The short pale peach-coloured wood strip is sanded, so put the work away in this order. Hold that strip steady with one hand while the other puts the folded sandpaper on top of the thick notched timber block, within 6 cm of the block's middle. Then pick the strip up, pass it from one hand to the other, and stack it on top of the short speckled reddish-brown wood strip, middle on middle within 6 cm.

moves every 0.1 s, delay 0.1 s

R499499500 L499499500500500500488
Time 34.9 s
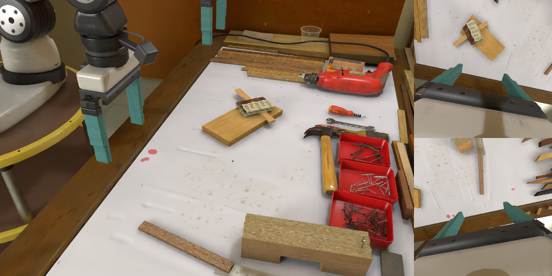C536 R463598382500600500469500405110e386488398 L505589487500600500469500405110e423491502

R504502509500499499500 L503506506499504498500
R511506522500497497495 L508516514497509496476
R518509533500495496500 L512524520495512495500
R522511540500493495494 L514527522494514494470
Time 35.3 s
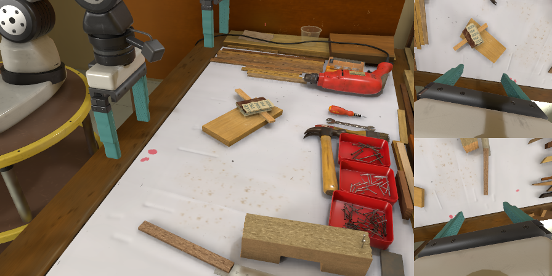C536 R466600388503600500472501404105e387488399 L508594491503600497460499408093e424492504

R523512543500493495500 L515527522494515493500
R523512543500493494500 L514527522494515493487
R524512544500493494500 L514527522494515493500
R524511544500493494495 L514527522494515494494
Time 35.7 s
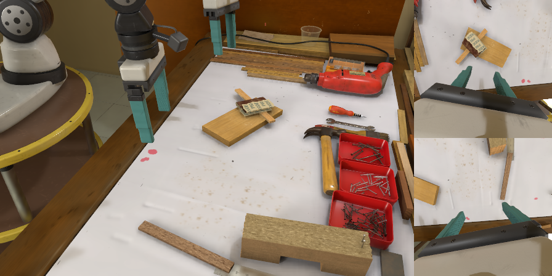C536 R476606407510600501482503402103e394490404 L515606501511598486440495420061e429496511

R524511543500493494500 L514527522494515493500
R523511543500493494500 L514527521494515493500
R523512544500493494500 L513526521495515493500
R524512543500493494500 L513526522495515493500
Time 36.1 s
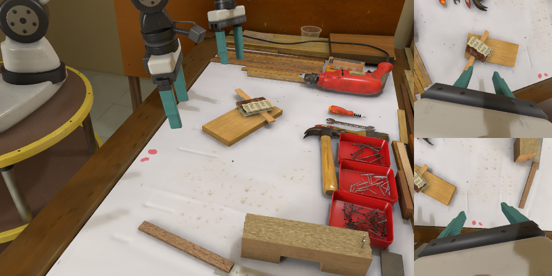C536 R487611426518598502493503400098e402493410 L521619510516596475423496436055e436504523

R524511543501493495500 L513527521494514493500
R523511543501493495500 L512529519494514494500
R523512543500493494500 L510531514496511495500
R523512543500493494500 L507533510498506497500
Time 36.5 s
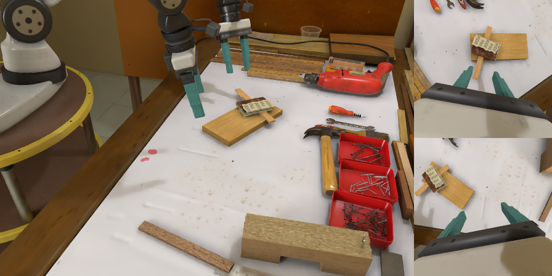C536 R497617446525597505504504400098e411498419 L527632520517591464411499454055e442517537

R523511542500493494500 L504530505499502498500
R523511542501493494500 L502524500
R523511543501493494500 L500514498
R523511543500493494500 L499505499
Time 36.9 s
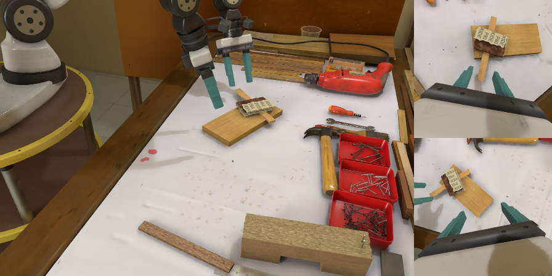C536 R508622465532595508515503401098e419505430 L529644521518590461409500457055e447527543

R524511543500493494500 L499500500
R524512542500493494500
R527516538500494494500
R530520533501495495500
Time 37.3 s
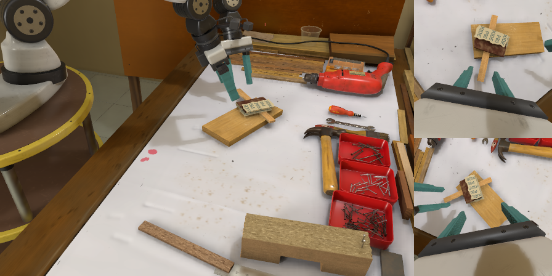C536 R518628484538592511525501403098e426515441 L529645521518591462410500457055e447528543

R530522525501495496500
R529522516500496496500
R525520510
R519516506501498498500
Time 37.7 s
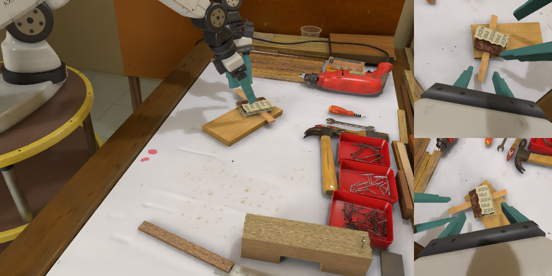C536 R532638495542590514531500405098e435530448 L529645521518591462410500457055e447528543

R512509502
hold
R499499500500500499500
hold
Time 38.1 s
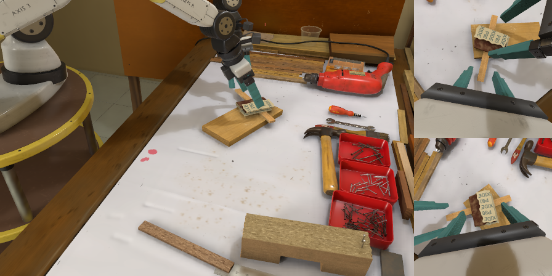C536 R536642496542589515533500406098e439538449 L529645521518591462410500457055e447528543

hold
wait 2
R498498499 L498498499
hold
L498498499
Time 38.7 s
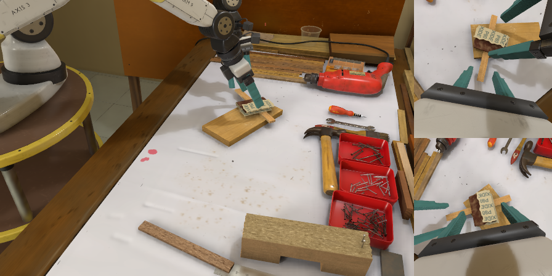C536 R536641496543589515533500406098e438537449 L529645521518591462410500457055e447528543

hold
hold
R499507499 L499509499500501500494
R499514499 L500519499500501500487
R499516499 L500520499
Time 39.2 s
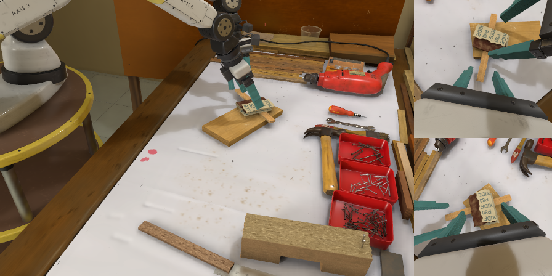C536 R536644496543589515533500406098e439538450 L529647521518591462409500458055e447529543

R499512499 L499515499500500500460
R498510499 L499507499500500500460
R498508500 L499502500500500500460
R499503500
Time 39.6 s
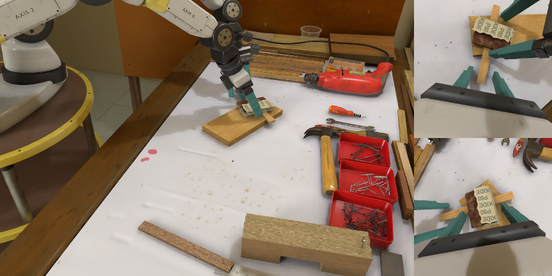C536 R536650496543589515533500405098e440542450 L529653521517591461409500458053e450533544

L499498500500500500460
L499498499500500500479
hold
R498499500500500500460
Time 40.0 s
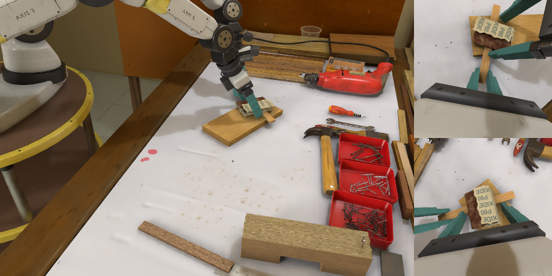C536 R536650496543589515533500406098e440542451 L529653521517591461409499458020e450533544

R498499500500500500460
R499499499500500500460
R499499499
R499499500500500500461
hold
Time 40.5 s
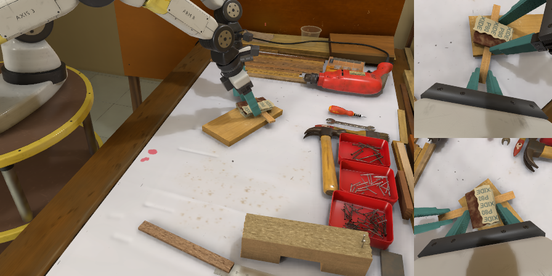C536 R536650496543589515533500406062e440542451 L529653521517591461409500458020e450533544

hold
R498499499
hold
hold
hold
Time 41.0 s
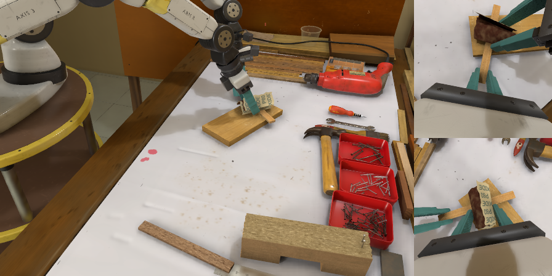C536 R536650496543589515533500406055e440542451 L529653521517591461409499458020e450533544

R499485499500501499500
R499469499500502499500
R499457497500503500500
R498454491500503501500
R498460477500504500500
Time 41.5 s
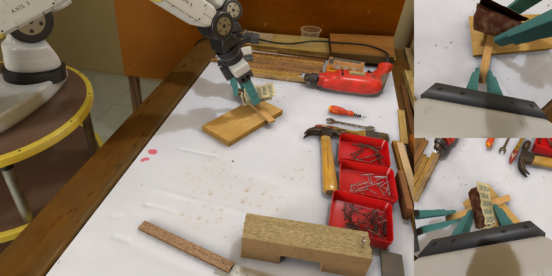C536 R536639496544589514530500405055e437536450 L529653521517591461409499458020e450533544

R498471462500504500500
R499483453500505500500
R499492449500506500500
R499497448500505500500
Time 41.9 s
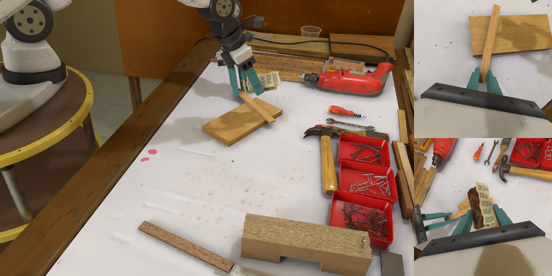C536 R536626481544589511524500403055e434525442 L529653521517591461409499458020e450534544

R499498447500505500500
R498498447500506501500
R498497448500506500500
R499498447500505500500
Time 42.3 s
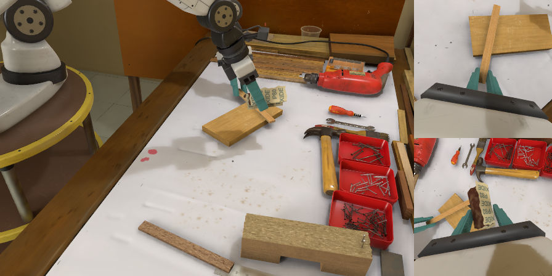C536 R537625458545589507516500401055e432520430 L529653521517591461409499458020e450534544

R499498447500505500500
R498498448500506500500
R498497448500506500500
R499497447500506500500
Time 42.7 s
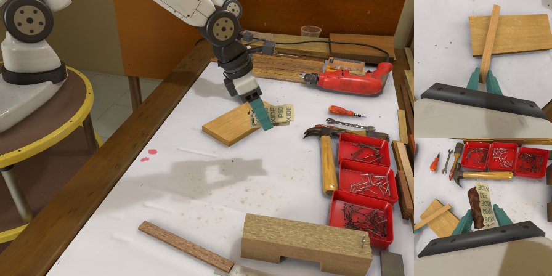C536 R537625436545589504507500400055e431518419 L529653521517591461409499458020e450534544

R499498447500506500500
R498498448499505500500
R498498448499505500500
R499498448500506500500
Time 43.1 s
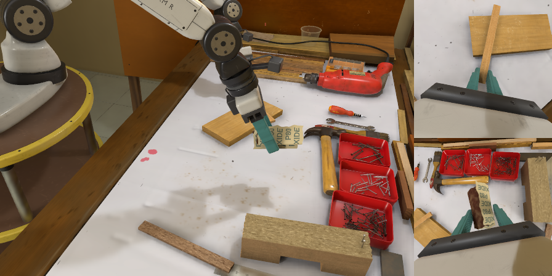C536 R537624413545589499499500400055e430518408 L529653521517591461409499458020e450534544

R499498447500506500500
R498497447500505500500e498509471
R498498448500505499500
R499500448500506499500
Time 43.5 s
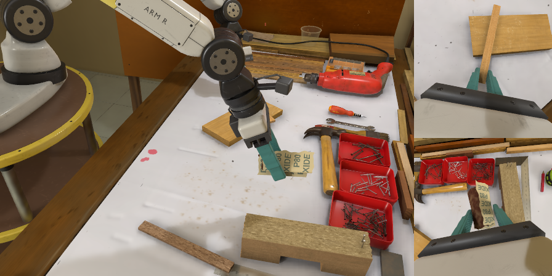C536 R538624390545589496491500400055e429520397 L529653521517591461409499458020e450534544

R501503450500506500500
R504512459500505500500
R508520471500504500500
R509522484
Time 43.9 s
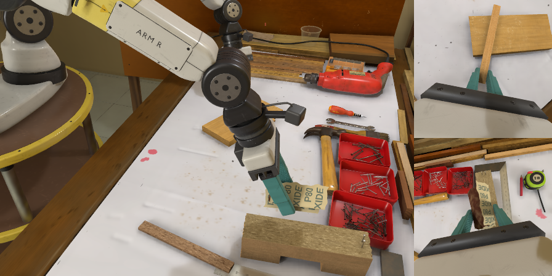C536 R539626369545589492482500402055e430526387 L529653521517591461409500458020e450534544

R507519493500502499500
R503511498
hold
hold
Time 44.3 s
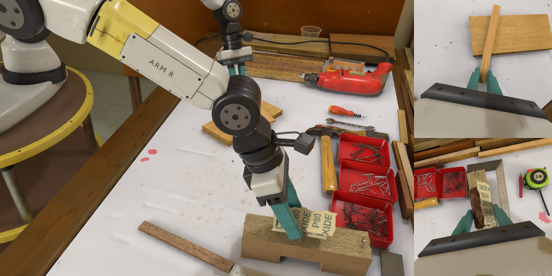C536 R543634365545589491479501402055e434534386 L529653521517591461409500458020e450534544

hold
R499499499
hold
R499502499
R500508500
R500511499
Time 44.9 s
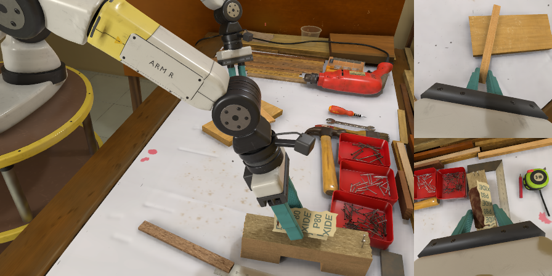C536 R543635364545589491479500402055e434535386 L529653521517591461409500458020e450534544

R500510499499499501500
R499506499499499501540
R499502500500500500540
R499500499500500499540
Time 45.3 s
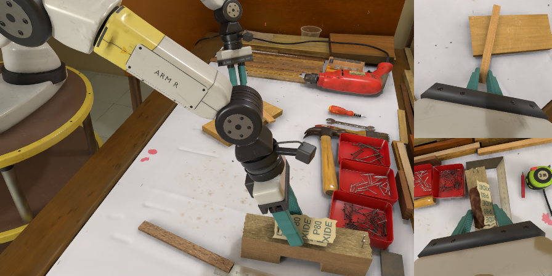C536 R544639364544589491480499402055e436538386 L529653521517591461409500458020e450534544

R499499500500500500539
hold
hold
hold
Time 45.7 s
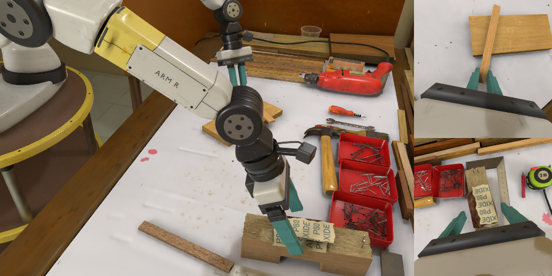C536 R544639364544589491480499402096e436538386 L529653521517591461409500458020e450534544

hold
hold
R498499499
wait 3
R495484501
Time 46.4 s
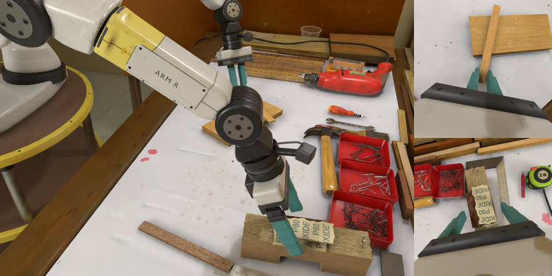C536 R544639364544589491480499402096e436538386 L529653521517591461409500458020e450534544

R491468502
R485459506
R481461511501501500500
R480470515503507502500
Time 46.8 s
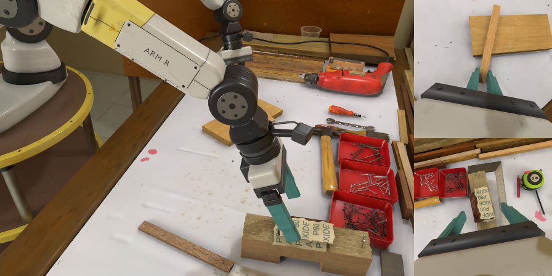C536 R540628366544589490480499402096e431529387 L529653521517591461409499458020e450534544

R480482517505513506500 L499497499
R480491519506516508500 L500485498
R479494519506516507488 L499472496
R478497521505516507500 L496462489
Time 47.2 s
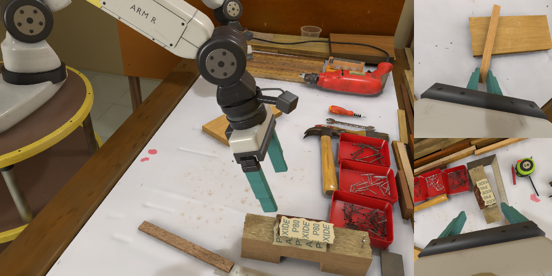C536 R532619373536593489464503407096e427519394 L529651521517591461409500458020e449532544

R479498521505516507477 L493460480
R480498522506516507500 L487469469
R479498522506516507489 L480482460500500500500
R479498522506516507500 L477492455500499500500
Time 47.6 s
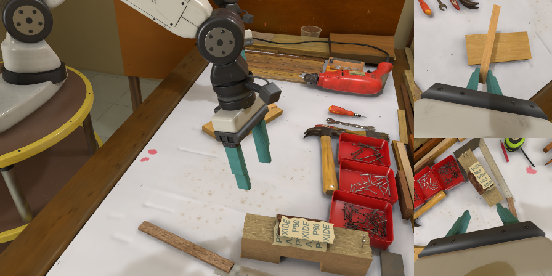C536 R523618382524597490442506419073e426515401 L527636512518591461409500458020e444520538

R479498522506516507492 L476497455
R479498522506516508500 L476498454
R479498523506516508500 L476498455
R480499522506516507500 L476498455
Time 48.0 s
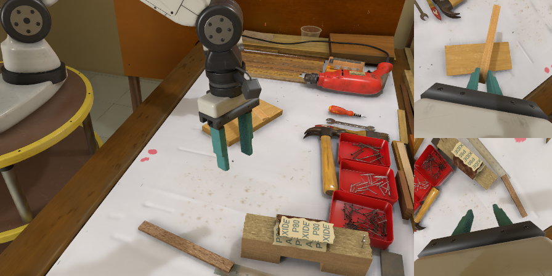C536 R514617392511599494423505436055e426513406 L517634493518591462410500457020e441512531

R480501523505515506500 L475498455500499500500
R480507524504510505500 L476498455
R482511526502505503500 L476498455
R486513521 L476498455
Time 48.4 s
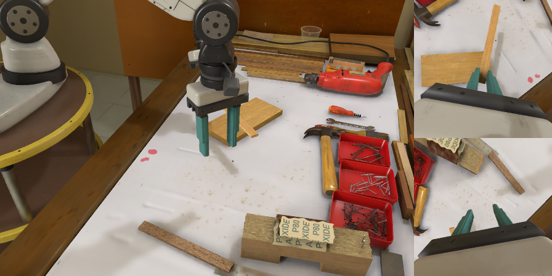C536 R505618402501600500411501454055e425512410 L508634473519591462410500456020e440506521

R490513515 L475498455
R494508507 L476498455500499500500
L477498456
L478498459
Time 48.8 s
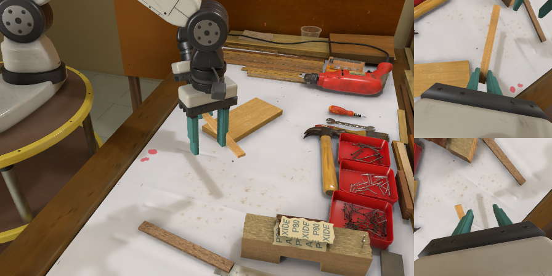C536 R501624409500600500411500455055e425511413 L498633453519591462410500456020e439502509

L480498464
L484499471
L488499479
L493499489
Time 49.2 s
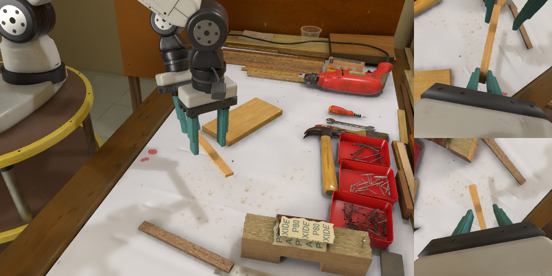C536 R501624409500600500411500455055e425511413 L490633437519591462411500455020e438500498

hold
hold
L499499500500499500500
hold
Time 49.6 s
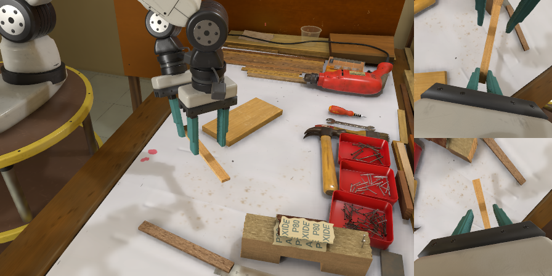C536 R501624409500600500411500455055e425511413 L489633434519591462411500455020e437500496

hold
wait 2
R499500501 L499500501
hold
R499500501
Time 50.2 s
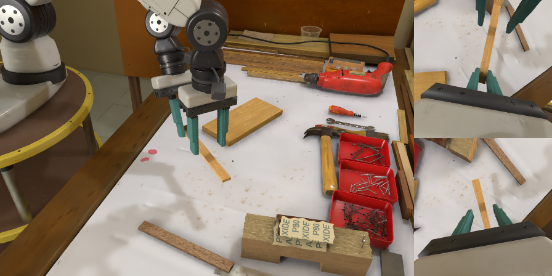C536 R501624409500600500411500455055e425511413 L489633434519591463411500454020e437500495

hold
hold
R499508500500500499494
R500517500500499499487
R500517500
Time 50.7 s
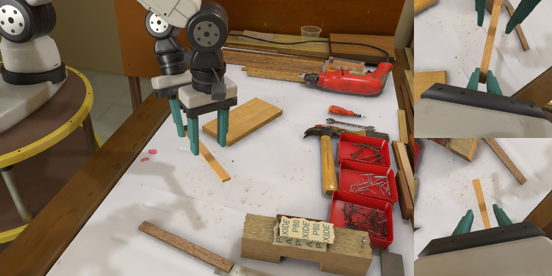C536 R501625409501600500411501455055e425511414 L489633434519591463411500454020e437500495

R500512500
R498506500
hold
hold
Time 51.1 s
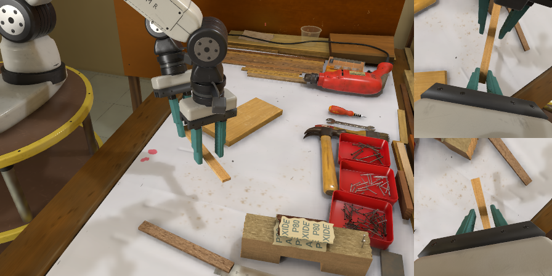C536 R501631409501600500411501454042e427514414 L489633434519591463411500454020e437500495

R499499500499500500460
R499499500499500500460
R499499500500500500479
hold
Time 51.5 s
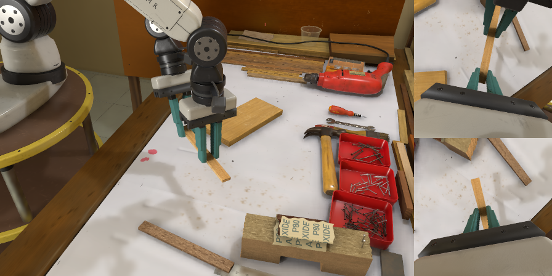C536 R501631409501600499411500454020e427514414 L489633434519591463411500454020e437500495

hold
hold
L499499500500500500535
hold
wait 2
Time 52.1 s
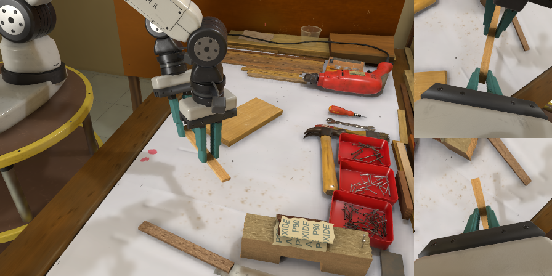C536 R501631409501600500411500454020e427514414 L489633434519591463411500455028e437500495

L499500500
hold
R501500493 L498492504
R504500480 L497477509
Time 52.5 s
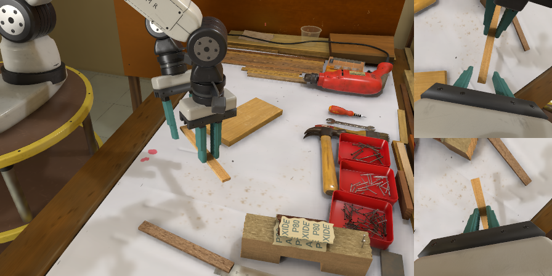C536 R502631409501600500411500454020e427514414 L489633434519591463411500455055e437500495

R502500469500496500500 L498469519502500500500
R497501463500489500500 L500470530505500502500
R493502461500484500500 L504476539508500504500
R491502461500482500500 L508482544511500506500
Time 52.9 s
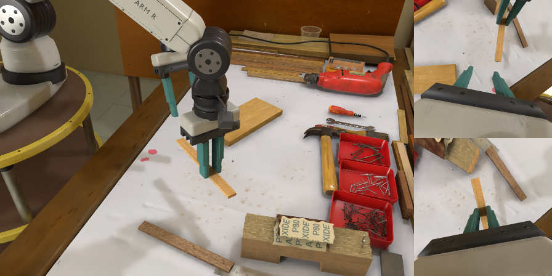C536 R502632395500600500417500444020e428516407 L489621445517593467411500454055e427493499

R489502462500481500500 L509486543512500506500
R489503462500482500500 L508489540512500505500
R489504463500482500500 L507491534510500505500
R489507464500481500500e495509471 L505493526507500504500e504502494
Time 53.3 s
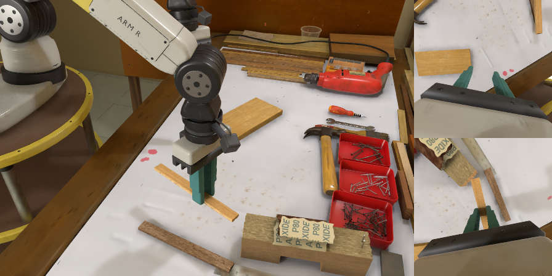C536 R498633378500600500436500424020e426516396 L492615463509598483411500455055e423491499

R490516468500485500500 L503496517505500502500e503501494
R492527475500492500500 L500498507
R495530485500496499500 L500499502
R497527494
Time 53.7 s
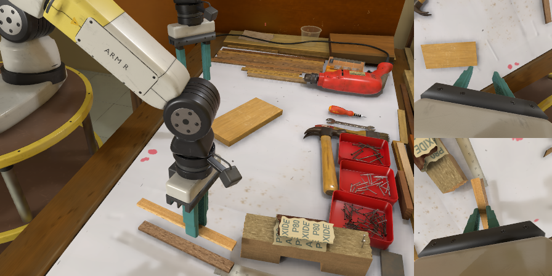C536 R495643366500600500451500413020e425521385 L493614469506599488411500455055e423491498

R499518499
R499508500
hold
hold
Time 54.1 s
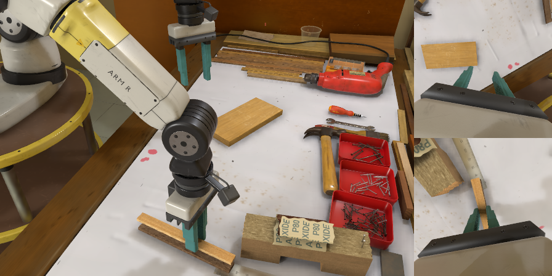C536 R495649365501600500452501412020e427526383 L493614468506599488411500455055e423491498

hold
hold
hold
R500499501
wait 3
R498506500500501501500
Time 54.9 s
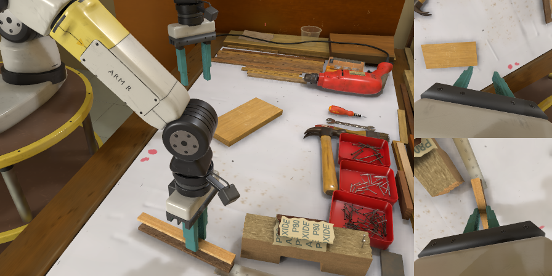C536 R495649365501600500452501413020e427526383 L493614469506599488411500455055e423491498

R498512500
R499513500
R499508500499500500535
R499504500
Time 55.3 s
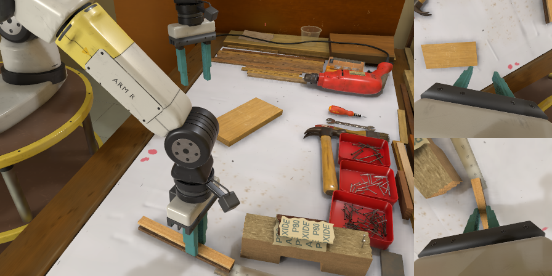C536 R495653365500600500451500413020e429528383 L493614469506599488411500455055e423491498

hold
hold
hold
hold
